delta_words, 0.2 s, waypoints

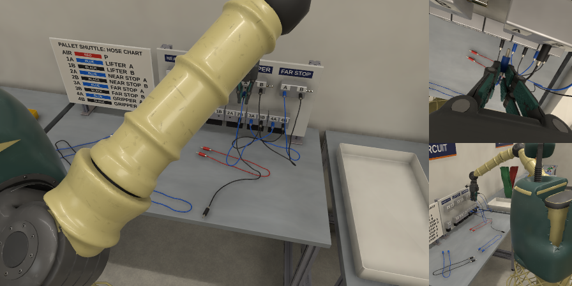R 127 607 976, 1 100 7, 98 0 -18, 12. Base. Camera 1665, 2 65 76, 100 -3 0

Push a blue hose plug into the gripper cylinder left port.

R right 2 away 9 close 12 B500500500
